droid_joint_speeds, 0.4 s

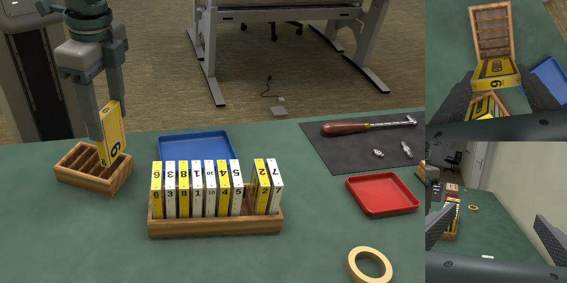R joints -2 47 38 123 -79 58 -34, 540 -424 1097, 79 61 -7, 61 -78 13, 128. L joints 89 2 -82 90 88 -98 114, 552 -108 939, 0 0 -100, -45 90 0, 69. Torso joints 648. Camera 1038 -361 1327, -52 58 -63, 72 69 5

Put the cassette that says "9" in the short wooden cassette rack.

[0.00, 0.00, 0.00, 0.00, 0.00, 0.00, 0.00, 0.00, -0.02, 0.00, -0.01, 0.04, -0.03, 0.02, 0.01, 0.54, 0.000]
